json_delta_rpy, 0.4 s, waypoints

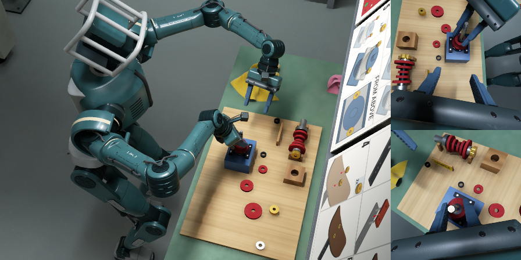R 483 -60 988, 46 28 -84, 53 -85 0, 31. L 522 56 1039, -18 -51 -84, -95 32 1, 62. Base. Camera 558 -1147 2521, -13 58 -80, 99 16 -4

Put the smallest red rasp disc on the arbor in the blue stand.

{"right": {"position": {"x": -25.1, "y": -33.8, "z": 19.1}, "rotation": {"roll": 0.0, "pitch": 0.0, "yaw": 8.4}, "grip": 0.33}, "left": {"position": {"x": 23.4, "y": 19.5, "z": -37.0}, "rotation": {"roll": 0.0, "pitch": 0.0, "yaw": 8.9}, "grip": 0.50}}
